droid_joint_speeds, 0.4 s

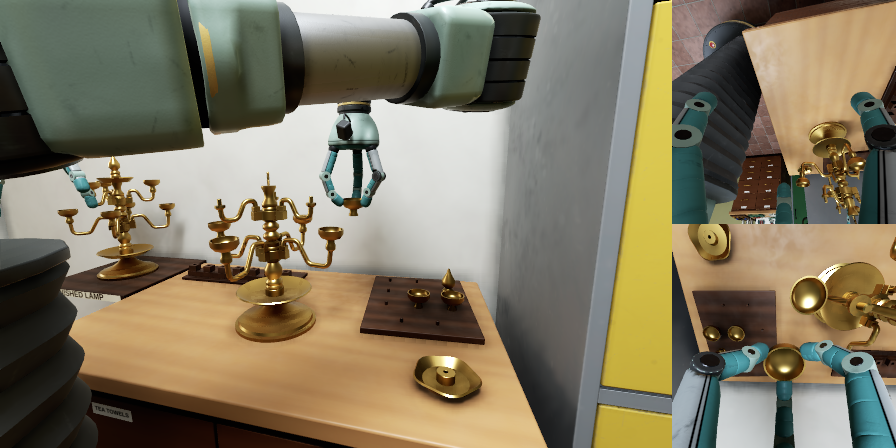R joints 107 68 -90 95 -129 131 115, 457 -442 1139, 2 1 -100, 70 72 2, 37, tips 0 -26 146, 23 14 146, -23 14 145. L joints 89 30 -64 106 -117 125 40, 429 73 1153, -14 -28 -95, 99 4 -16, 142, tips 0 82 147, 71 -41 147, -71 -41 147. Torso joints 430. Base. Camera -133 -395 1198, 98 -2 -18, -3 -100 -2

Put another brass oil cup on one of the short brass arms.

[0.25, -0.11, 0.05, 0.30, 0.14, 0.24, 0.30, 0.84, 0.000, -0.003, 0.001, 0.003, 0.002, 0.002, -0.003, 0.002, 0.003, 0.00, 0.00, 0.00, -0.01, 0.00, 0.00, 0.00, 0.00, 0.000, 0.000, 0.000, 0.000, 0.000, 0.000, 0.000, 0.000, 0.000, 0.000, 0.000, 0.000, 0.000]
